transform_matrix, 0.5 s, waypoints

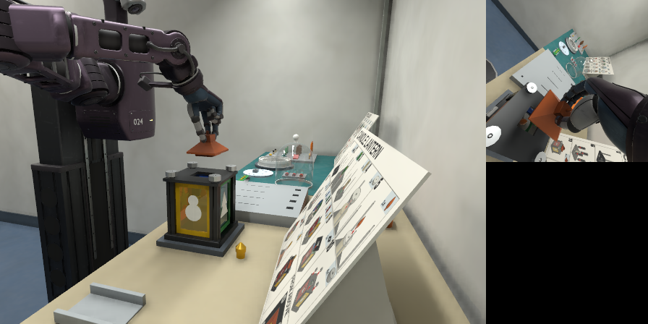R 375 -135 204, 24 -1 -97, 8 100 1, 21, tips 14 22 104, 20 55 105, 6 56 105, -8 35 47, -18 35 43. Base. Camera 648 -771 287, -28 94 -20, 96 29 2
matrix: -0.969 0.080 0.236 0.375 0.079 0.997 -0.014 -0.135 -0.236 0.005 -0.972 0.204; gripper: 0.021; thumb: 0.014 0.022 0.104; index: 0.020 0.055 0.105; middle: 0.006 0.056 0.105; ring: -0.008 0.035 0.047; little: -0.018 0.035 0.043
base: 0.000 0.000 0.000

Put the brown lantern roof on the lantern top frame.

matrix: -0.974 0.011 0.228 0.367 0.012 1.000 0.004 -0.153 -0.227 0.006 -0.974 0.172; gripper: 0.006; thumb: 0.016 0.039 0.099; index: 0.019 0.047 0.102; middle: 0.005 0.048 0.102; ring: -0.008 0.035 0.048
